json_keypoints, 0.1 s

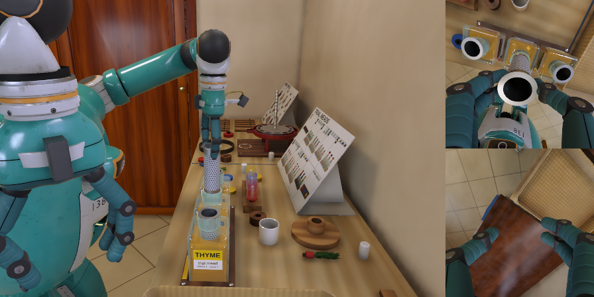R 301 -431 337, 1 0 -100, 78 63 1, 58, tips 0 -38 145, 12 37 146, -12 37 147. L 413 21 288, -2 2 -100, 22 -98 -3, 30, tips 0 23 144, 12 -23 146, -12 -24 146. Base. Camera 458 -685 544, -3 94 -34, 100 3 0
{"right": {"points": [300.0, -431.0, 457.0, 271.1, -455.9, 336.8, 331.5, -406.9, 337.3], "thumb": [0.0, -38.0, 145.3], "index": [11.5, 36.5, 146.3], "middle": [-11.5, 37.2, 146.8]}, "left": {"points": [415.4, 18.3, 408.1, 418.4, -3.2, 287.5, 407.8, 45.1, 288.8], "thumb": [0.0, 22.9, 144.3], "index": [11.5, -23.3, 145.9], "middle": [-11.5, -24.2, 146.3]}, "base": [0.0, 0.0, 0.000]}

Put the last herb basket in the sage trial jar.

{"right": {"thumb": [0.0, -38.2, 145.3], "index": [11.5, 36.8, 146.3], "middle": [-11.5, 37.6, 146.9]}, "left": {"points": [415.4, 18.3, 400.1, 416.9, 3.8, 279.7, 409.3, 38.1, 280.6], "thumb": [0.0, -5.9, 130.8], "index": [11.5, 0.6, 137.1], "middle": [-11.5, 1.8, 136.3]}, "base": [0.1, 0.0, 0.000]}
